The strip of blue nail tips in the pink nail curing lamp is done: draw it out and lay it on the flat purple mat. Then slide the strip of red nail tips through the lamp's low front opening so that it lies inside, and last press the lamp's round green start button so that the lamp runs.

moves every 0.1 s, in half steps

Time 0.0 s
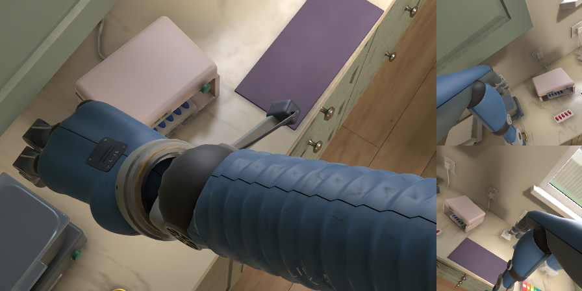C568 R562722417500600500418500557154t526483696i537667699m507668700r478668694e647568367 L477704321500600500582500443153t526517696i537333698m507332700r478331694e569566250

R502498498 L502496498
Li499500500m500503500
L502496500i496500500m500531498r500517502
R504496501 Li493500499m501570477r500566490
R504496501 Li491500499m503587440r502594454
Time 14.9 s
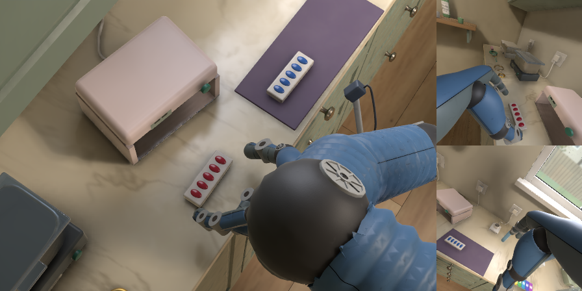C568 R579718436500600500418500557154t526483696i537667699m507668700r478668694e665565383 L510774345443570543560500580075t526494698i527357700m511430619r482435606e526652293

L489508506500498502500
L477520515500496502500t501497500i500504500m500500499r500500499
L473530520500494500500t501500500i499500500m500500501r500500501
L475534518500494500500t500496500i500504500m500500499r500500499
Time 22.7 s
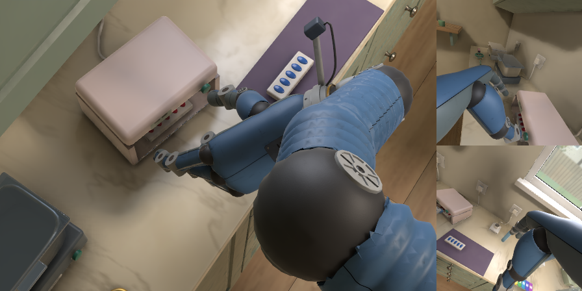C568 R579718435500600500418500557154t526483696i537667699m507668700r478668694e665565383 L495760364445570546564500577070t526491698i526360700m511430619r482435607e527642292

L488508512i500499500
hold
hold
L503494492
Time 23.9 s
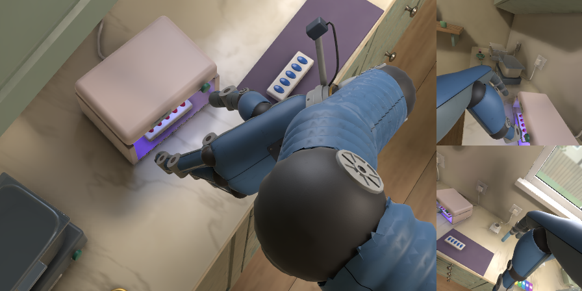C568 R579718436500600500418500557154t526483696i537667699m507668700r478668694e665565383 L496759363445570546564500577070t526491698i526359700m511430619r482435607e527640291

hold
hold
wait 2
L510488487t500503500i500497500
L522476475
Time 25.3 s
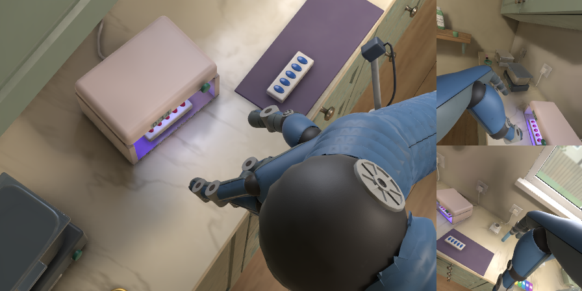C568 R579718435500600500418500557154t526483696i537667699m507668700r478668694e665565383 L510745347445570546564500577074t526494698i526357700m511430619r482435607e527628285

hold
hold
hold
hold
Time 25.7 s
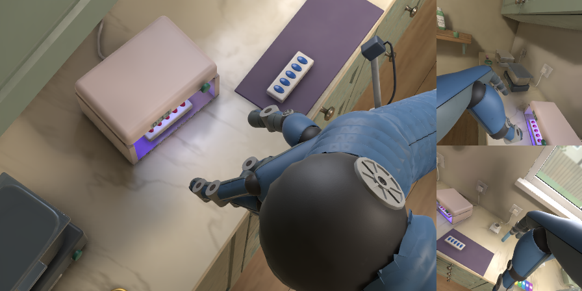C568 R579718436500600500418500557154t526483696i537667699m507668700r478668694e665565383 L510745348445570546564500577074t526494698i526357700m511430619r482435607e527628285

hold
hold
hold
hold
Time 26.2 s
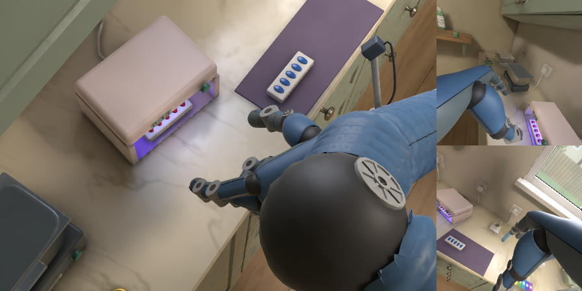C568 R579718435500600500418500557154t526483696i537667699m507668700r478668694e665565383 L510745348445570546563500577074t526494698i526357700m511430619r482435607e527628285

done
